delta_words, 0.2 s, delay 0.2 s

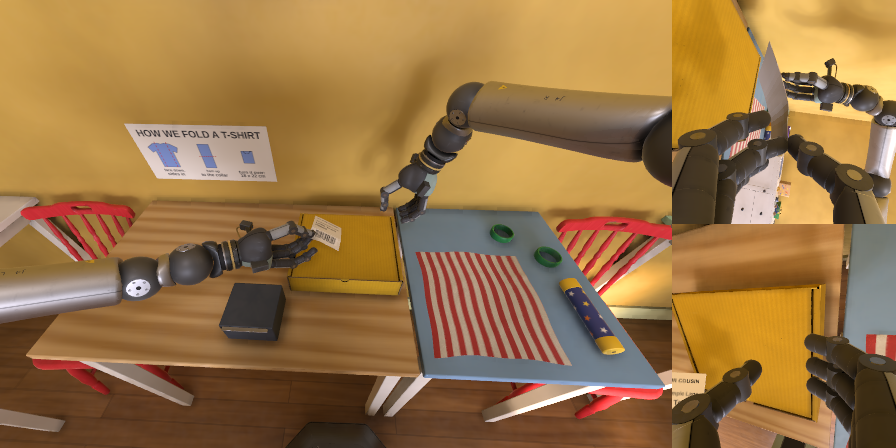R 159 472 509, -35 94 1, 94 35 -3, 40, tips 0 -30 145, 23 27 147, 0 28 146, -23 28 146. L -65 438 378, 89 17 42, 15 -99 8, 0, tips 0 11 145, 23 -21 146, 0 -3 143, -23 -21 146. Base. Head 2 46. Camera 633, 0 72 69, 100 0 0

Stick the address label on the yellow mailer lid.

R right 0 open 1t500500500i500500500m500500500r500500500 L right 36 down 7 away 24 ccw 5t500497499i500499500m500505497r500500500 B500500500 E500500
